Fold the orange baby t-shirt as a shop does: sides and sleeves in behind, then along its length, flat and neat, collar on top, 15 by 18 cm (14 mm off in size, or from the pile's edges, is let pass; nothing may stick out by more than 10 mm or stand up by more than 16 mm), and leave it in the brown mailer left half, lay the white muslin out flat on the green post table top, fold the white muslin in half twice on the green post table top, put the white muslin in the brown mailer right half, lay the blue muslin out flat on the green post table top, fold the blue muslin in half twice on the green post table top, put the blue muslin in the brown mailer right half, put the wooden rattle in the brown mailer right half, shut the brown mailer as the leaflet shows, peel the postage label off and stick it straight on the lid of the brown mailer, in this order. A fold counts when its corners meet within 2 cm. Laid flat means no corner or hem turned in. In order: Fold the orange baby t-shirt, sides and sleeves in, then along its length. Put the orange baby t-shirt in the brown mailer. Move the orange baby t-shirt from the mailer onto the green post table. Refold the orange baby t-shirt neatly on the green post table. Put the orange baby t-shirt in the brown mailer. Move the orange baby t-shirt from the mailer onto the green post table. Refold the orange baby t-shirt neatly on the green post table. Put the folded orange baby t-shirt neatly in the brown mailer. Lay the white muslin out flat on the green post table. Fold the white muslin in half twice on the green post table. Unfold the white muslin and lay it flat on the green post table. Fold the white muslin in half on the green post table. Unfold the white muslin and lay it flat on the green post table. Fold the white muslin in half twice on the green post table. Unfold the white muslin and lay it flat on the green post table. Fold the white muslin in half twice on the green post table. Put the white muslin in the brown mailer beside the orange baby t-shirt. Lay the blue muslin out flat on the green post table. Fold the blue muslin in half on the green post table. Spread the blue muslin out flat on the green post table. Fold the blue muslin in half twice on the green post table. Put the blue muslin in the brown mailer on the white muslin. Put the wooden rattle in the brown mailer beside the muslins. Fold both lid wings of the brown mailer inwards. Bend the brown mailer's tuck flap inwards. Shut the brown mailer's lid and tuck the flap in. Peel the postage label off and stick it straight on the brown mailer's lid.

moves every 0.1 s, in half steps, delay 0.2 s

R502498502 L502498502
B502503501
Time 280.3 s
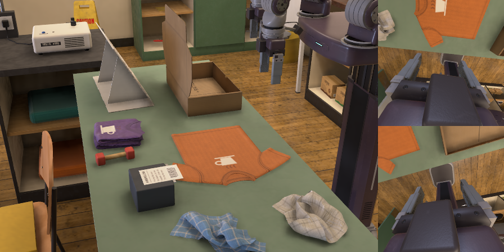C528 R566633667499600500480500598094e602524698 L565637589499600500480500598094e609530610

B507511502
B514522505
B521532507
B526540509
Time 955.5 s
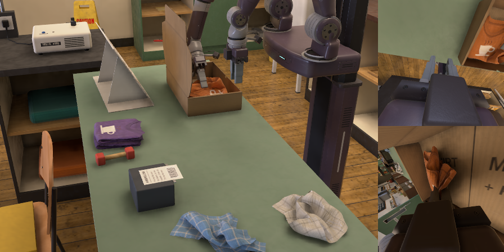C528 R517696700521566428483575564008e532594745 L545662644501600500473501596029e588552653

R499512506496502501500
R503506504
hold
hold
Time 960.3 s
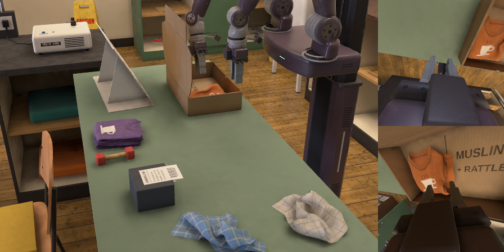C528 R515681713510594467475535590042e545568740 L545662644501600500473501596029e588552653

R505486495511500502500
R502492498506500501500
hold
R502498500
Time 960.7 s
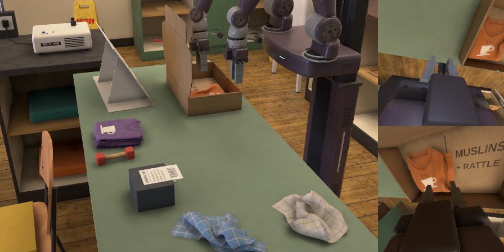C528 R515678711507597475474526593045e548565737 L545662644501600500473501596029e588552653

hold
hold
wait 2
R500502502500494502500
R501504504502486502500
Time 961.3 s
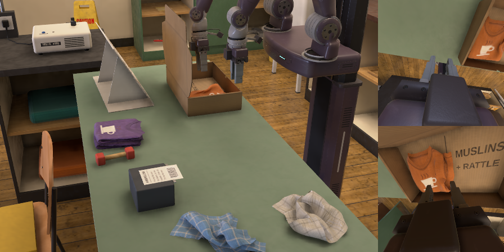C528 R515678711507597475474526593045e548565737 L545662644501600500473501596029e588552653

R501506508503480504500
R500506508503476506500
R498508509503474506500
R498508511503470506500
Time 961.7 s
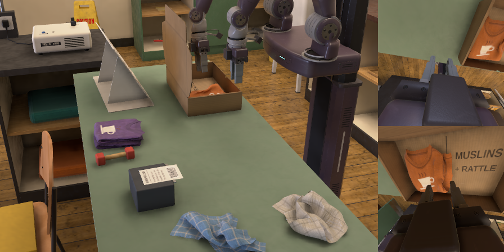C528 R515680712508597478461523589045e548566736 L545662644501600500473501596029e588552653

R496508511503468507500
R496508511503470507500
R498510511503470507500
R498510511503470507503
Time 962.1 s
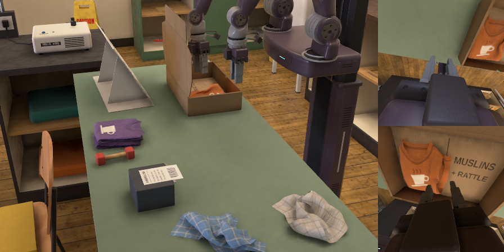C528 R514682715508598482440519578045e546568736 L545662644501600500473501596029e588552653

R496508511503470507500
R496508511503470507500
R496510509503470506500
R498510509503468506500
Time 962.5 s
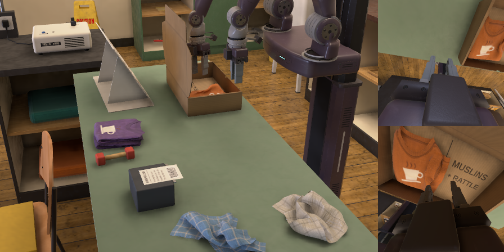C528 R513684717506599487422513562048e545569736 L545662644501600500473501596029e588552653

R498510509503468507500
R498512509503470507500
R497512507503470507500
R499512506503470506500
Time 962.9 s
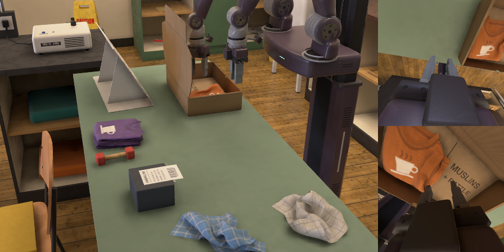C528 R512687719504599490409508541048e544571735 L545662644501600500473501596029e588552653

R499512506503470504500
R497512507505470503500
R497514507505468503500
R499514506503468504500
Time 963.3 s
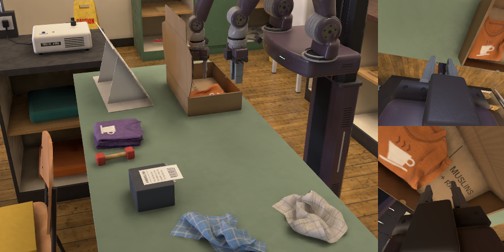C528 R511690720503600494402504519048e543573734 L545662644501600500473501596029e588552653

R499516504503470504500
R497518505505470503500
R499520504505468503500
R501522504503470504500
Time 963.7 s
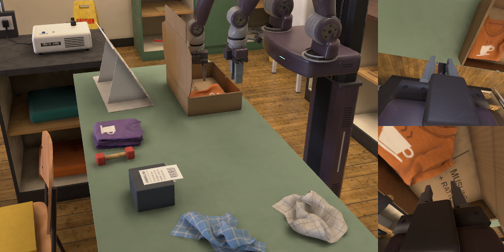C528 R510694721502600498400502494048e541576733 L545662644501600500473501596029e588552653

R500524502503474504500
R500524502502480502500
R502524500502488500500
R503524495
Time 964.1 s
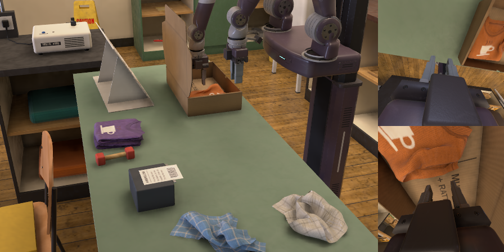C528 R510700722501600500403501474048e539581732 L545662644501600500473501596029e588552653

R504514489
R508504486
R507498484
R507498484
